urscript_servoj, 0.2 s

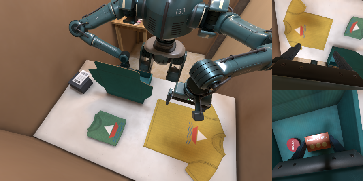R joints 73 53 -125 133 -153 67 -79, 299 -198 37, 30 0 -95, 1 -100 0, 74. L joints 107 36 -94 86 103 -97 50, 507 181 353, 0 0 -100, 0 -100 0, 110. Torso joints 469. Base. Camera 748 96 832, -45 -21 -87, -35 94 -4
servoj([1.2714, 0.9184, -2.1775, 2.3166, -2.6745, 1.1760, -1.3810]) # right
rq_move(83) # right
servoj([1.8687, 0.6321, -1.6415, 1.4969, 1.8031, -1.6935, 0.8709]) # left
rq_move(0) # left
set_torso([0.469])
set_base([0.000, 0.000, 0.0000])

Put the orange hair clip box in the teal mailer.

servoj([1.2637, 0.9143, -2.1787, 2.3074, -2.6812, 1.1713, -1.3786]) # right
rq_move(88) # right
